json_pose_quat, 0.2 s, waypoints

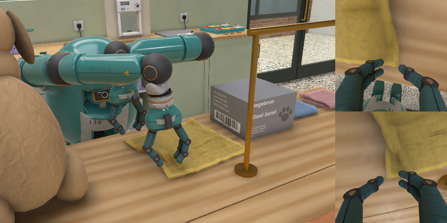R 658 17 52, 4 8 -100, 13 99 8, 32, tips 0 -25 146, 12 24 147, -12 24 147. L 433 -6 53, -1 9 -100, 8 -99 -9, 31, tips 0 25 146, 12 -24 147, -12 -24 146. Camera 1281 -290 463, -83 41 -38, 45 89 -3
{"right": {"position": [0.658, 0.017, 0.052], "rotation": [0.017, 0.066, 0.997, 0.041], "gripper": 0.032, "thumb": [0.000, -0.025, 0.146], "index": [0.012, 0.024, 0.147], "middle": [-0.012, 0.024, 0.147]}, "left": {"position": [0.433, -0.006, 0.053], "rotation": [0.043, -0.998, -0.043, 0.004], "gripper": 0.031, "thumb": [0.000, 0.025, 0.146], "index": [0.012, -0.024, 0.147], "middle": [-0.012, -0.024, 0.146]}}

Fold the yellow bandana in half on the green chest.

{"right": {"position": [0.658, 0.017, 0.028], "index": [0.012, 0.025, 0.147]}, "left": {"position": [0.433, -0.008, 0.029], "gripper": 0.032}}
